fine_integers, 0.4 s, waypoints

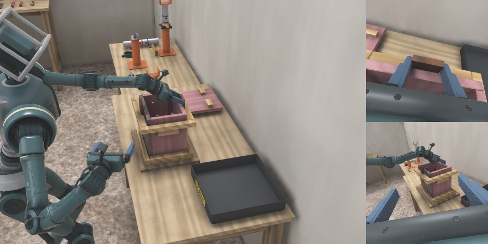R 317 -398 414, 52 85 -7, 85 -51 10, 110. L 720 41 274, 83 -10 -54, -12 -99 0, 53. Base. Camera 149 -1497 1241, 29 78 -56, 93 -36 0
31683,-39847,41377,-16391,-10299,-16135,11000,71965,4145,27410,27063,-1538,14699,5276,0,0,0

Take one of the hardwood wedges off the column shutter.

31685,-39853,41376,-16392,-10300,-16138,11000,71979,4154,31419,27061,-1536,14706,4294,8,9,0
